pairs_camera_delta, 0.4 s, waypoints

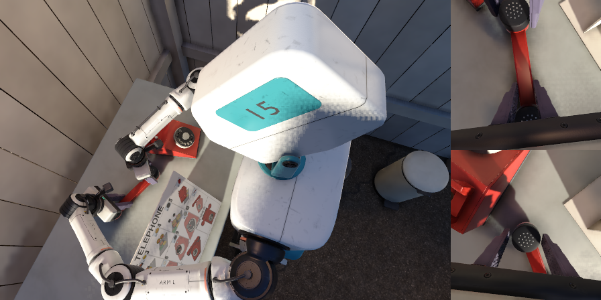R -292 90 1056, 1 36 93, 35 87 -34, 68. L -388 198 1041, 22 12 97, 74 62 -25, 31. Base. Camera 1058, -1 -36 -93

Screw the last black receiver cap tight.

R: position x=+0 y=+1 z=-1 rotation rx=+0.1 ry=-0.2 rz=-0.5 grip=-14 | L: position x=+0 y=-1 z=+0 rotation rx=+0.2 ry=-0.5 rz=+0.2 grip=-31 | base forward=+0 left=+0 turn_left=+0.0
